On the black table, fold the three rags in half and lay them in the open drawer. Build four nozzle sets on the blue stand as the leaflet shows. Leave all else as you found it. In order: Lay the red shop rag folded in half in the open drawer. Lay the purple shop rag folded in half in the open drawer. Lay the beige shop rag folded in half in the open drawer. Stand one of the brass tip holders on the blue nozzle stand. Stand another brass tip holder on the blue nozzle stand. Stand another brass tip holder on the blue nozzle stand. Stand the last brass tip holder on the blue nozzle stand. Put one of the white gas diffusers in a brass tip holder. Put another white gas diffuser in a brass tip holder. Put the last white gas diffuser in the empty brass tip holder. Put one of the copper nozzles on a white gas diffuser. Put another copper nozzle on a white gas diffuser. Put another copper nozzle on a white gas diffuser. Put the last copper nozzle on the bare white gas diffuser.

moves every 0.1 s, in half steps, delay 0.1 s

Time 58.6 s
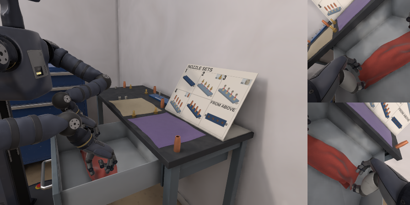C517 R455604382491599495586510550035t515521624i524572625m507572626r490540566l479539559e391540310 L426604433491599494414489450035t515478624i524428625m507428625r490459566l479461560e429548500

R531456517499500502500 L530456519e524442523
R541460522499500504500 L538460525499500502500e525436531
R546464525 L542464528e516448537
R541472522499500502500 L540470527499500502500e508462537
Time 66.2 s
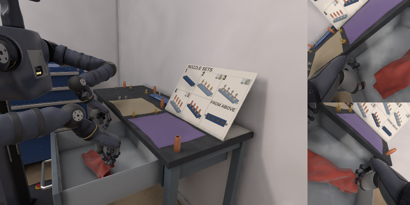C517 R462595385500600499586500550000t515541624i524552624m506546624r490543556l478542551e391539310 L438591440489599493414487450035t515478624i524428625m507428625r490459566l479461560e434533510

R496450501
R496460501
R498474501
R499488502
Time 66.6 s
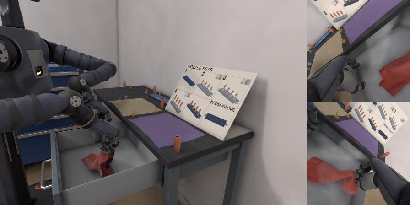C517 R461587385500600499586500551000t515541624i524552624m506546624r490543556l478542551e392535308 L438591440489599493414487450035t515478624i524428625m507428625r490459566l479461560e434533510

hold
hold
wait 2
R500488500
R501472502
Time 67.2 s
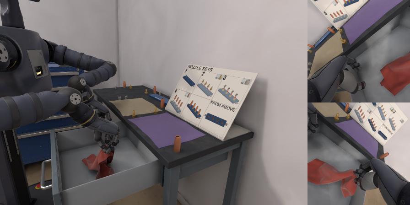C517 R461586385500600500586500551000t515541624i524552624m506546624r490543556l478542551e392534308 L438591440489599493414487450035t515478624i524428625m507428625r490459566l479461560e434533510

R499454504
R500444506
R500438506
R500436506
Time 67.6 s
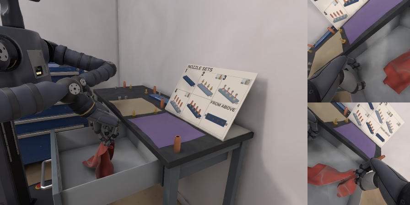C517 R461576386500600500586500550000t515541624i524552624m506546624r490543556l478542551e394531308 L438591440489599493414487450035t515478624i524428625m507428625r490459566l479461560e434533510

R500438506
R500438506
R500438506
R500438506
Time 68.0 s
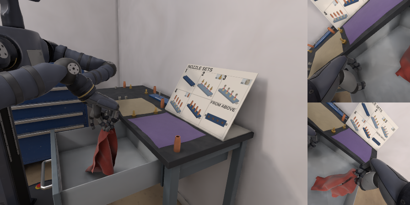C517 R461563387500600500586500550000t515541624i524552624m506546624r490543556l478542551e398530308 L438591440489599493414487450035t515478624i524428625m507428625r490459566l479461560e434533510

R500438506
R500436506
R500436506
R499438504
